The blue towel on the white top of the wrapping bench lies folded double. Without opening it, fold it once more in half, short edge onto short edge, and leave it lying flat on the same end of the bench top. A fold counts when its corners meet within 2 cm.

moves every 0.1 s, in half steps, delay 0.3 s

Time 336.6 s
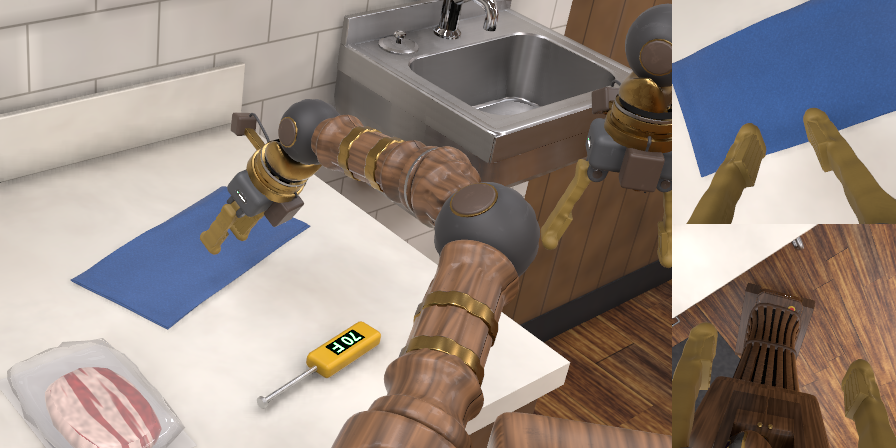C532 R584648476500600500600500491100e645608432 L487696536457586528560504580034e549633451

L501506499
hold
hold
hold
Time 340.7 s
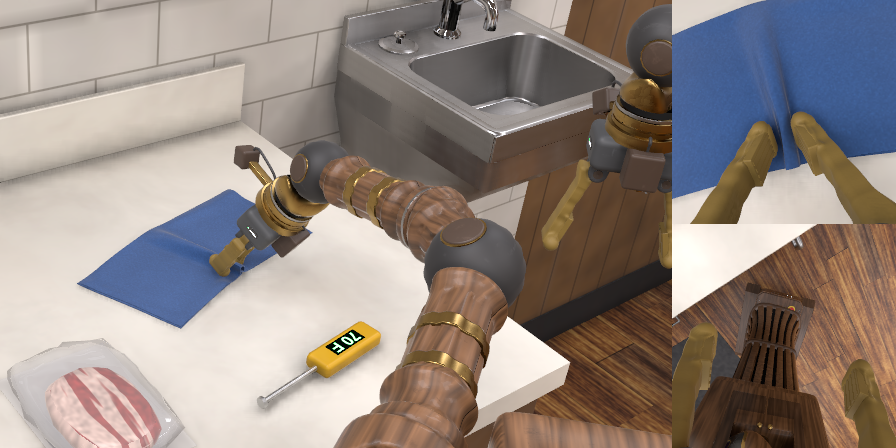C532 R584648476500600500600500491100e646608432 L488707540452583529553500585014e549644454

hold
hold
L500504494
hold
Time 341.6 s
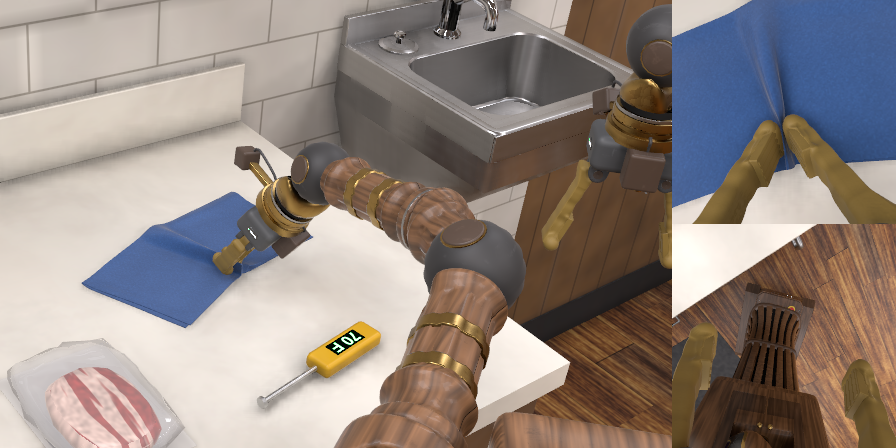C532 R584648476500600500600500491100e646608432 L488707540452583529552500585002e549644454

L493476498
L483480505
L468486513
L455494520
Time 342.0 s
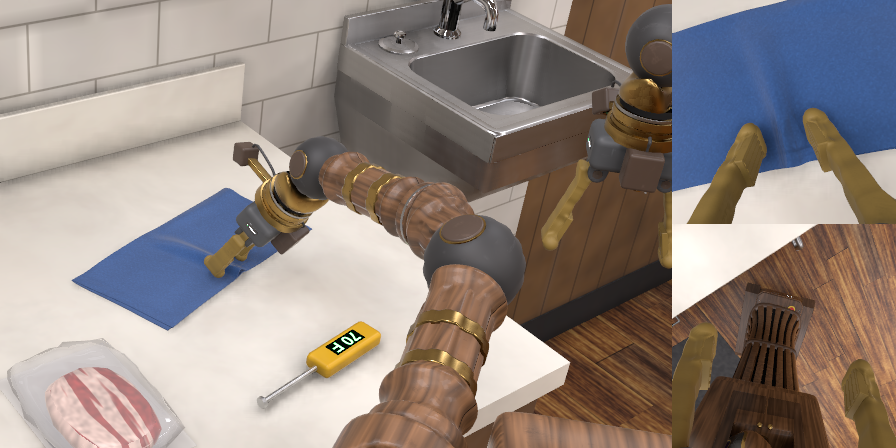C532 R584648476500600500600500491100e646608432 L488705540453583529552500585040e548643454

L454504518
L459510514
L473514506
L486512500
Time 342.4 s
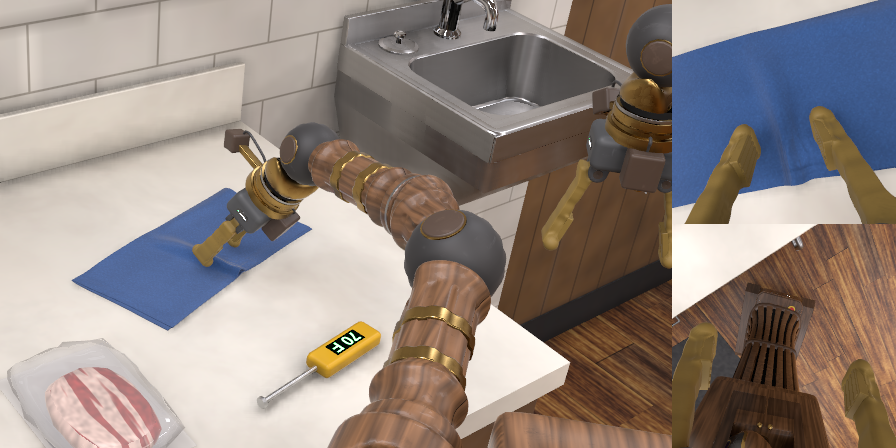C532 R584648476500600500600500491100e646608432 L483703543452583529552501585043e542643456

L495510494
L499506490501502499495
L502502490
L502500490501500499495
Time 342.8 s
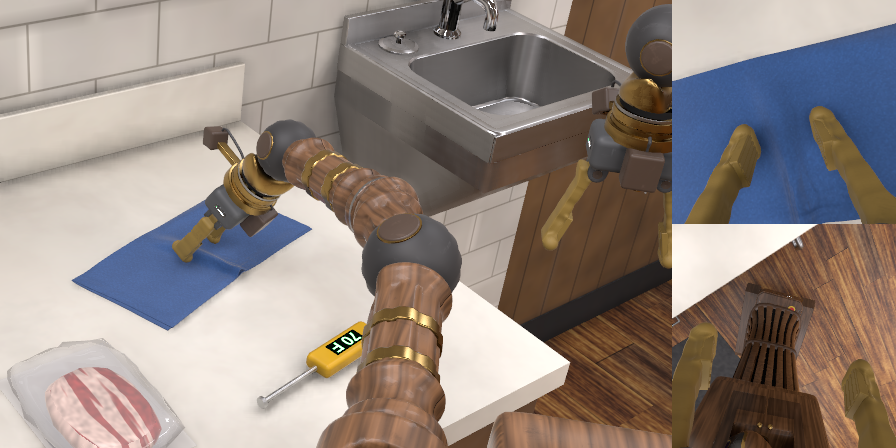C532 R584648476500600500600500491100e646608432 L478705546452583529552501585043e534647458

L502502490
L500502489500500500493
L500500489
L500498489500500500493
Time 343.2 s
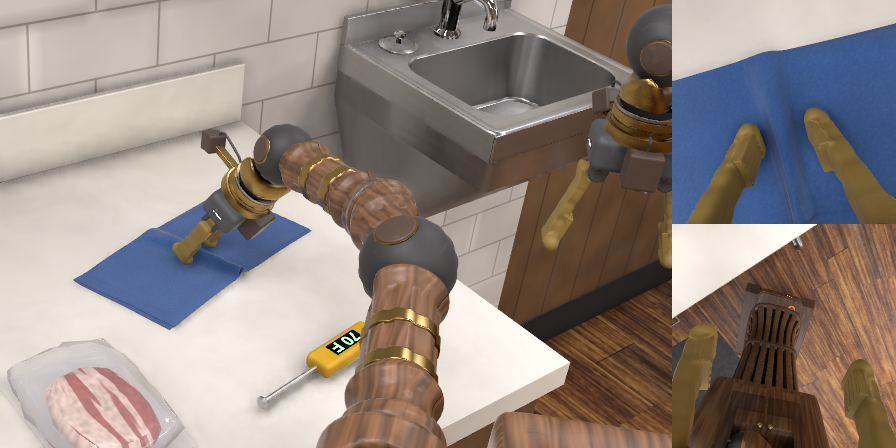C532 R584648476500600500600500491100e646608432 L477706546453583529553500585033e534648458

L500500489
L500500489501500499490
L502502487501500499490
L503502489501500499495
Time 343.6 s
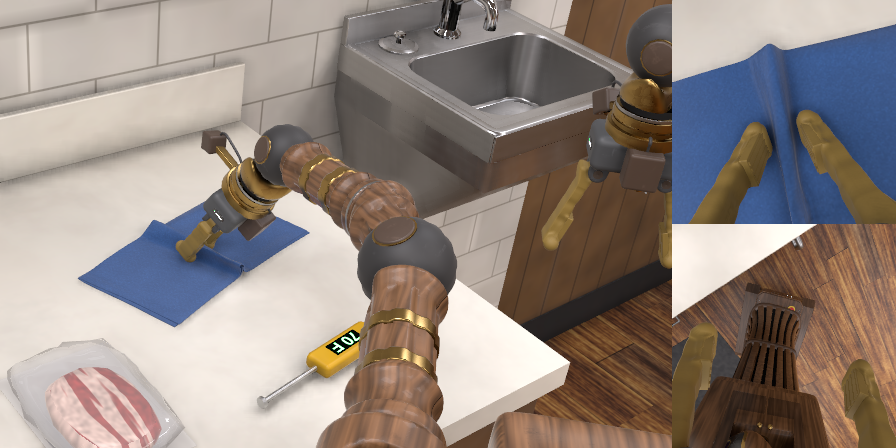C532 R584648476500600500600500491100e646608432 L477707547452583529553501585019e534648458

L503504489
L502504490
hold
L500502489
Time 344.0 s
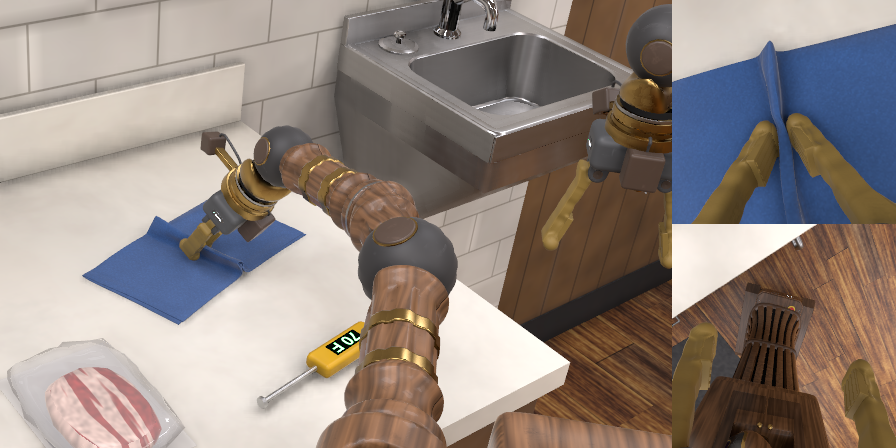C532 R584648476500600500600500491100e646608432 L477707546452583529552500585005e534648458

hold
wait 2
L500482489
L500462489
L498434486
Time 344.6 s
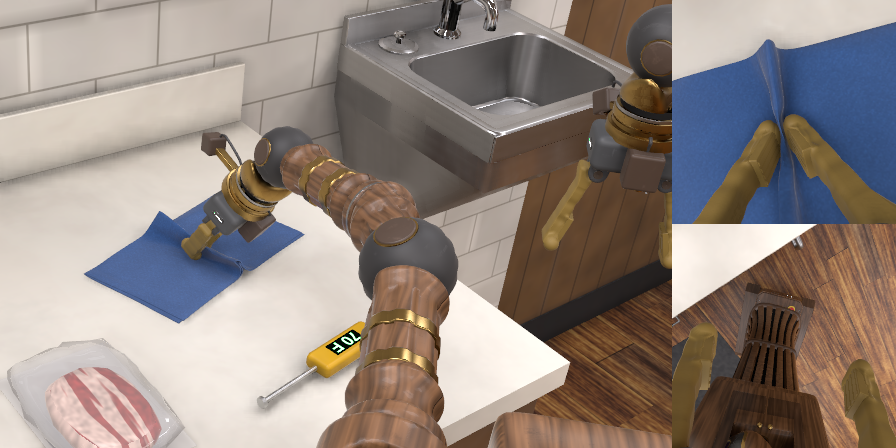C532 R584648476500600500600500491100e646608432 L477707546452583529552500585003e534648458

L496414479
L493402469e486474497
L487396457e495464491
L481400441e505458487
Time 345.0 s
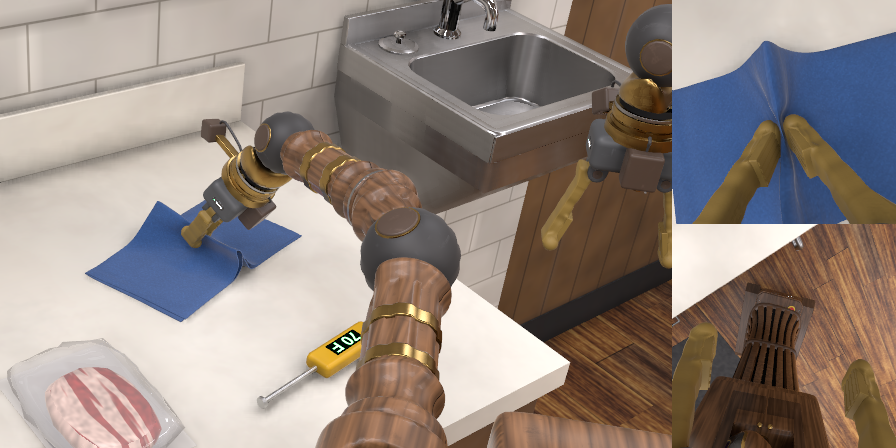C532 R584648476500600500600500491100e646608432 L477700546453583529552500585003e534645458

L474408428e509452483
L467422415e512454481
L462436407500500500500
L461450400
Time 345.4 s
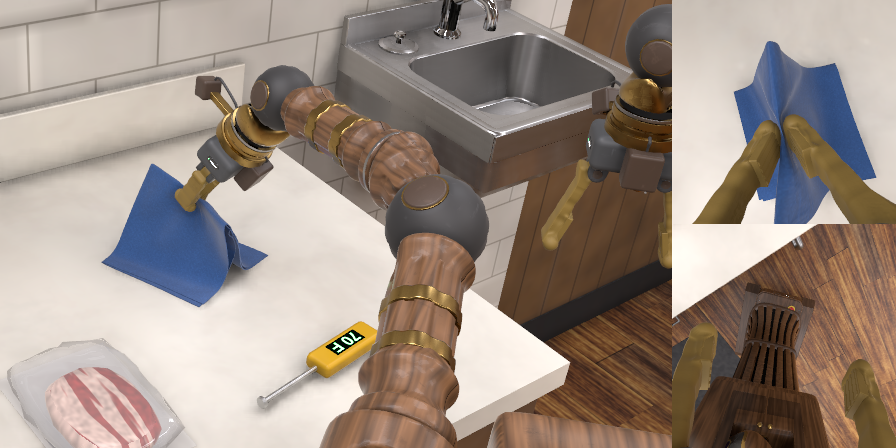C532 R584648476500600500600500491100e646608432 L474683539453583529552500585003e538634455

L460462395
L461474397
L463482405e500476486
L471488423e497490494
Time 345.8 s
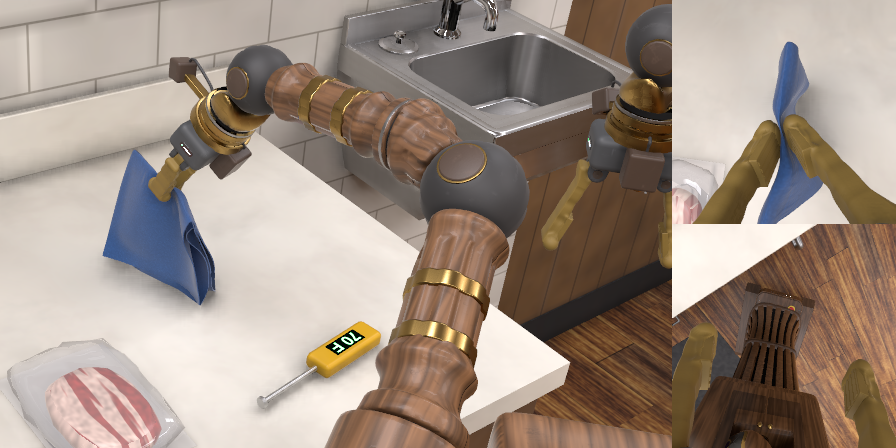C532 R584648476500600500600500491100e646608432 L468673524453583530553500585003e544621448

L479492443
L487496466
hold
hold
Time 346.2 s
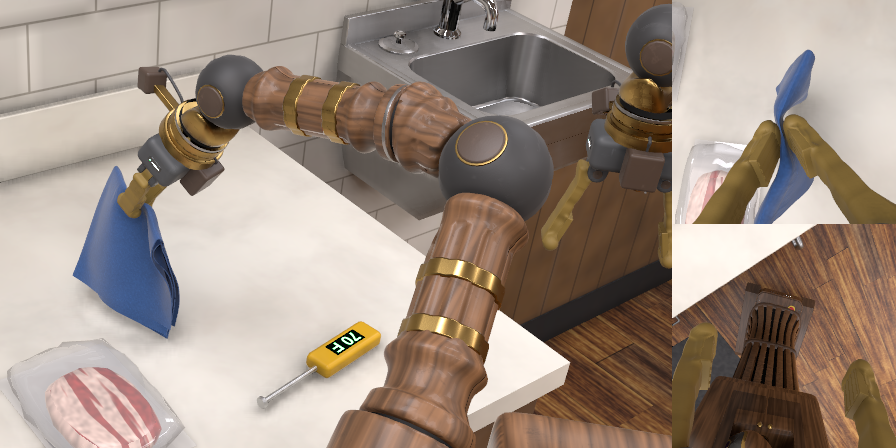C532 R584648476500600500600500491100e646608432 L462670509453583530553500585003e546612442

hold
hold
hold
hold
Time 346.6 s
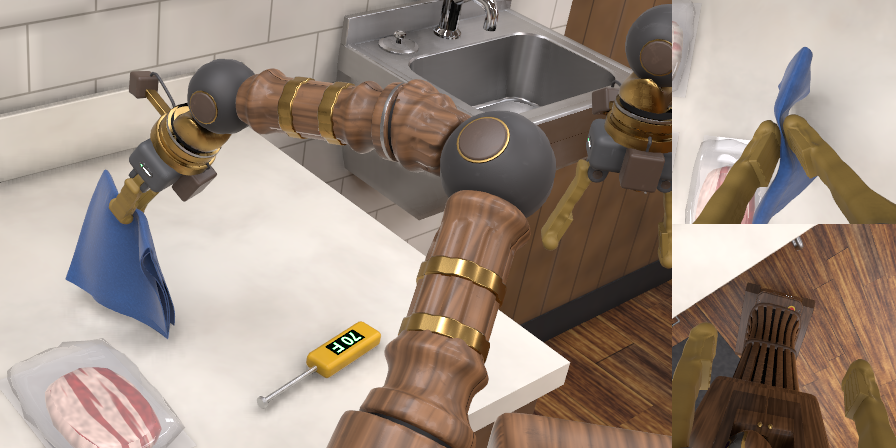C532 R584648476500600500600500491100e646608432 L461670507453583529553500585003e546610441

hold
hold
L507506507
L516516520
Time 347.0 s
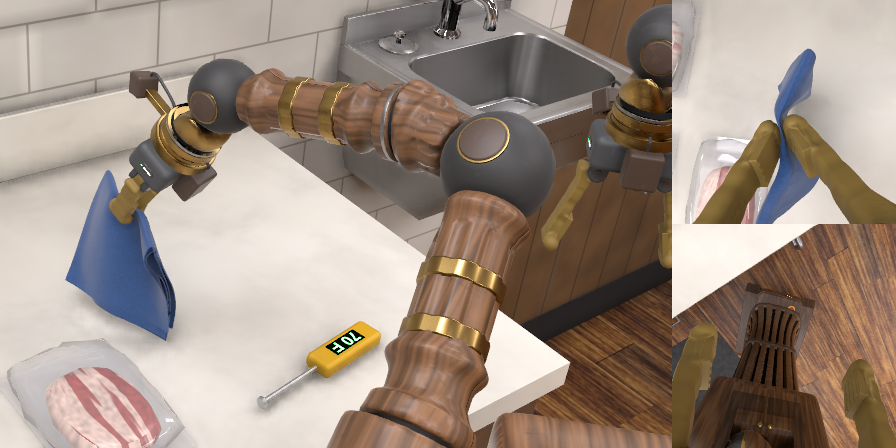C532 R584648476500600500600500491100e646608432 L461670507453583529553500585003e546610441

L530530541
L539540556
L549550572
L554560581
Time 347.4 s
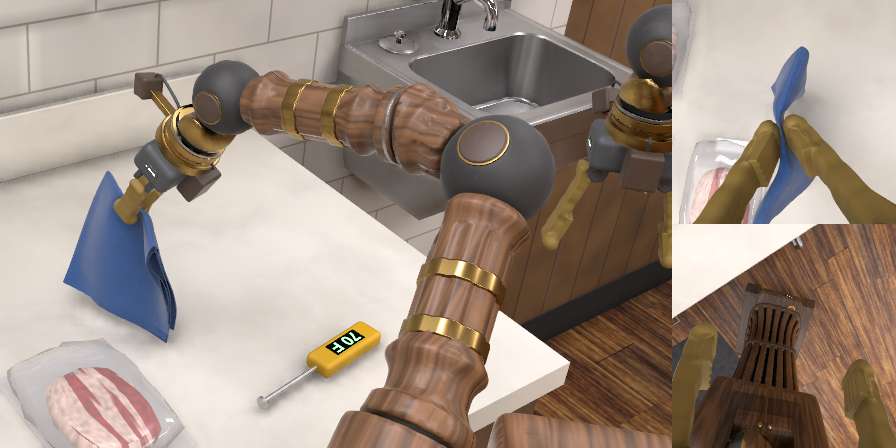C532 R584648476500600500600500491100e646608432 L463671509453583529552500585003e546611441

L557570584
L555578582
L554582578
L549582572
